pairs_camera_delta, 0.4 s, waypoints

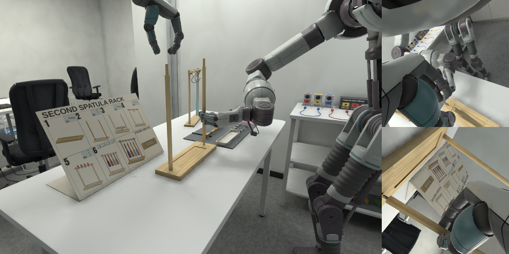R 66 -50 1001, -71 -20 67, -70 25 -67, 10, tips 21 42 153, 30 72 154, 5 72 154. L -82 -246 686, 1 95 32, -89 15 -42, 29, tips 21 -33 153, 34 -83 154, 9 -83 154. Base. Camera 420, -1 -95 -30

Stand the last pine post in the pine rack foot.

R: position x=-2 y=+4 z=+1 rotation rx=+0.0 ry=-0.2 rz=+0.5 grip=-10 thumb thumb_x=+2 thumb_y=+22 thumb_z=-7 index index_x=+0 index_y=-13 index_z=-5 middle middle_x=+1 middle_y=-10 middle_z=-5 | L: position x=+0 y=-1 z=+0 rotation rx=-0.6 ry=+0.4 rz=+0.2 grip=+1 thumb thumb_x=+1 thumb_y=+0 thumb_z=+1 index index_x=+0 index_y=-1 index_z=+0 middle middle_x=+0 middle_y=+0 middle_z=+0 | base forward=+0 left=+0 turn_left=+0.0
